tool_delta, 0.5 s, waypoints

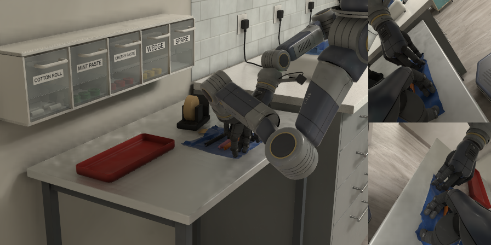R 220 568 1594, 1 100 0, -61 1 -80, 27, tips 15 25 124, 24 67 125, 6 67 125, -10 40 66, -21 39 60. L 149 569 1475, 0 100 0, -48 0 -88, 25, tips 15 -26 124, 24 -66 125, 6 -67 125, -10 -40 66, -21 -39 59. Base. Camera 1443, 0 31 95, 100 1 0

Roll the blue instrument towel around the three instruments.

R500503503501499501485t501509500i500492501m500492500r500500500l500500500 L500498502500499500482t501488498i499506498m500506498r500499495l501499496 B500500500
